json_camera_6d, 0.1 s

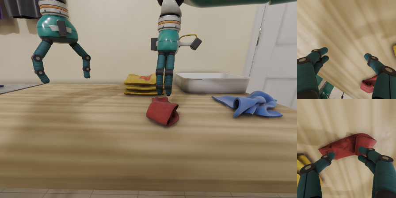R 50 -34 370, -3 97 24, -22 23 -95, 57, tips 0 -38 145, 12 37 146, -12 37 146. L -237 -70 372, 1 95 30, 69 -22 68, 91, tips 0 54 146, 12 -54 147, -12 -54 147. Base. Head 0 17. Camera 927, 0 -96 -30
{"right": {"position": [0.050, -0.034, 0.370], "rotation": [0.975, 0.077, -0.208, -0.221, 0.231, -0.948], "gripper": 0.057, "thumb": [0.000, -0.038, 0.145], "index": [0.012, 0.037, 0.146], "middle": [-0.012, 0.037, 0.146]}, "left": {"position": [-0.237, -0.070, 0.372], "rotation": [-0.720, -0.200, 0.665, 0.694, -0.222, 0.685], "gripper": 0.091, "thumb": [0.000, 0.054, 0.146], "index": [0.012, -0.054, 0.147], "middle": [-0.012, -0.054, 0.147]}, "base": [0.000, 0.000, 0.000], "head": [0.000, 0.300]}

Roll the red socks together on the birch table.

{"right": {"position": [0.050, -0.030, 0.363], "rotation": [0.971, 0.078, -0.226, -0.238, 0.213, -0.948], "gripper": 0.059, "thumb": [0.000, -0.039, 0.145], "index": [0.012, 0.038, 0.146], "middle": [-0.012, 0.038, 0.146]}, "left": {"position": [-0.236, -0.069, 0.372], "rotation": [-0.720, -0.201, 0.665, 0.694, -0.222, 0.685], "gripper": 0.091, "thumb": [0.000, 0.055, 0.146], "index": [0.012, -0.054, 0.147], "middle": [-0.012, -0.054, 0.147]}, "base": [0.000, 0.000, 0.000], "head": [0.000, 0.300]}
